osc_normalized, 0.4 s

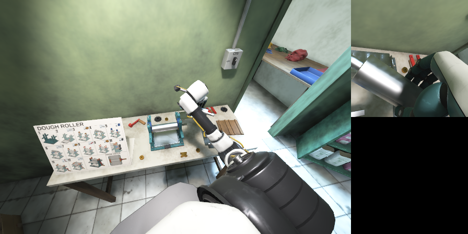R 426 -437 236, 4 2 -100, 54 -84 0, 42, tips 15 18 125, 21 74 126, 4 75 126, -12 74 122, -27 70 109. Base. Head -34 47. Camera 58 -51 720, 56 -38 -73, -56 -83 0

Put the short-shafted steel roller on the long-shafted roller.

[0.213, 0.506, 0.126, -0.026, 0.016, 0.456, 0.45, 0.000, 0.000, 0.000, 0.000, 0.000, 0.000, 0.000, 0.000, 0.000, 0.000, 0.000, 0.000, 0.000, 0.000, 0.000, 0.000, 0.000, 0.000, 0.000, 0.000]
